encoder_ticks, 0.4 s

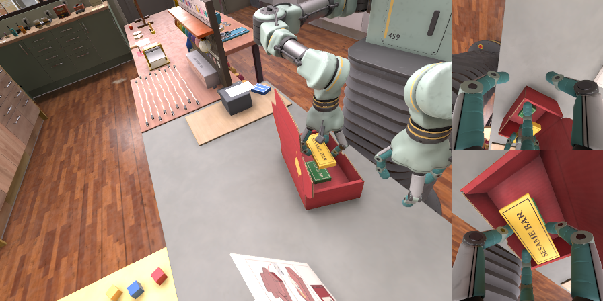R joints 94 7 -98 94 -116 99 -42, 459 42 110, 0 -1 -100, 14 -99 0, 55, tips 0 -34 146, 36 21 147, -29 14 145. L joints 110 50 -112 113 -109 97 67, 448 265 153, -4 1 -100, 79 62 -2, 70, tips 0 43 146, 37 -22 146, -37 -22 146. Torso joints 389. Base. Camera 854 413 650, -22 -70 -68, -85 48 -23
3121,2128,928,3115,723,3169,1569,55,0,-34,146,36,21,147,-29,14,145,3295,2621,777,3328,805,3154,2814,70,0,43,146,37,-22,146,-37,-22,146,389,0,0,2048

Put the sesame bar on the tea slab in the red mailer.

3100,2127,917,3109,707,3151,1575,41,0,-29,145,23,12,144,-21,15,144,3295,2621,776,3327,805,3153,2813,70,0,43,146,37,-22,146,-37,-21,146,389,0,0,2048
